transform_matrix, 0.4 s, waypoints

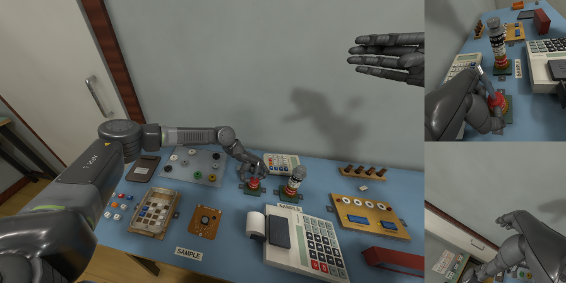R 461 -114 505, -19 98 -3, 98 19 -1, 96, tips 15 -12 123, 21 106 124, 4 106 125, -13 107 122, -28 104 102. L 495 22 47, -34 -21 -92, -54 84 0, 17, tips 17 -24 106, 17 -69 107, 7 -44 64, -10 -41 57, -22 -41 52. Camera 104 30 568, 70 28 -65, 36 -93 -2
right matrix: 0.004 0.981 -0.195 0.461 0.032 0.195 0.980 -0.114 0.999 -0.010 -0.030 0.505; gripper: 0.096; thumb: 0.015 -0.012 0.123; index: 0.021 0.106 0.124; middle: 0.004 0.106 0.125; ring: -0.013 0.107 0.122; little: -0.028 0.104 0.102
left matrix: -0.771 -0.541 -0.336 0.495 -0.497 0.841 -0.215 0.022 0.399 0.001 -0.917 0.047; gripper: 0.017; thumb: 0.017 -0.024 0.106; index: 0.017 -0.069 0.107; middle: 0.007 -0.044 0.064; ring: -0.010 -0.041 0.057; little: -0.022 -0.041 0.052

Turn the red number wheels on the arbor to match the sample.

right matrix: 0.002 0.981 -0.195 0.461 0.032 0.195 0.980 -0.114 0.999 -0.008 -0.031 0.505
left matrix: -0.838 -0.406 -0.365 0.494 -0.373 0.914 -0.160 0.022 0.399 0.002 -0.917 0.049; gripper: 0.002; thumb: 0.017 -0.030 0.104; index: 0.018 -0.063 0.105; middle: 0.007 -0.045 0.063; ring: -0.010 -0.042 0.056; little: -0.022 -0.041 0.051
